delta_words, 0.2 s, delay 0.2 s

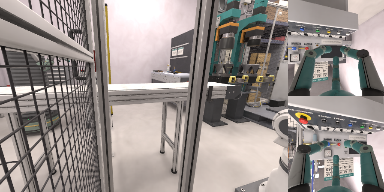R -1153 -85 1937, 72 53 45, -23 -42 88, 48, tips 0 -32 146, 28 16 147, -27 16 146. L -1342 -85 2243, 72 53 45, -68 42 60, 27, tips 0 22 147, 19 -11 147, -19 -11 147. Base. Camera 1014, 0 24 97, 100 -1 0

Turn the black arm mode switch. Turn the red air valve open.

R right 0 close 1t500500500i500500500m500500500 L right 0 tipaway 0 open 1t500500499i500500500m500500500 B599565446
